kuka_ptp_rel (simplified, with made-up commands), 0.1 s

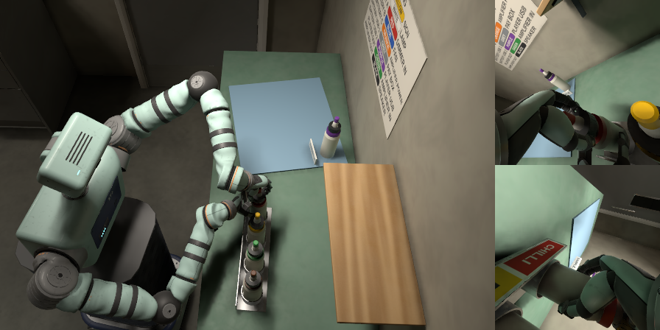R joints 67 9 -57 90 32 -59 -12, 531 188 96, 84 11 -53, -13 99 1, 50, tips 13 9 104, 18 72 105, 3 72 105. L joints 122 58 -106 109 112 -104 154, 534 190 182, 0 0 -100, -67 -74 0, 40, tips 12 -12 105, 20 -65 106, 5 -65 106. Torso joints 206. Base. Camera 621 -439 1306, -11 54 -83, 98 20 0

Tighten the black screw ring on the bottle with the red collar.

R: GRIP(35.0)
L: PTP_REL {A1 -0.34, A2 0.35, A3 0.37, A4 0.29, A5 -0.73, A6 0.39, A7 -0.98}
L: GRIP(24.6)
L: SET_thumb({thumb_x 0.5, thumb_y -1.5, thumb_z -0.4})
